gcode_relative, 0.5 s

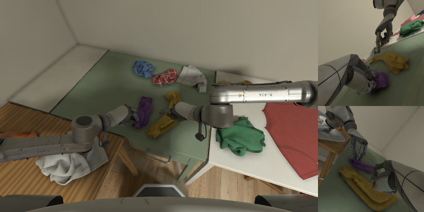R 456 -70 836, 16 19 -97, 61 75 25, 0, tips 27 86 102, 31 119 131, 5 43 70, -11 41 64. L 471 119 812, 30 -32 -90, -61 66 -44, 0, tips 17 -43 134, 26 -58 137, 4 -57 136, -12 -55 132. Base. Head 0 53. Camera 128 0 1390, 60 0 -80, 0 -100 0

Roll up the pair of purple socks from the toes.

T2 G91 G1 X-0.1 Y0.1 Z0.4 A0.0 B0.0 C0.0 S50.9
T2 M100 (thumb) -4.0 33.5 5.7
T2 M100 (index) 0.9 -28.1 2.1
T2 M100 (middle) 1.1 -24.7 1.0
T2 M100 (ring) 1.0 -19.0 -2.3
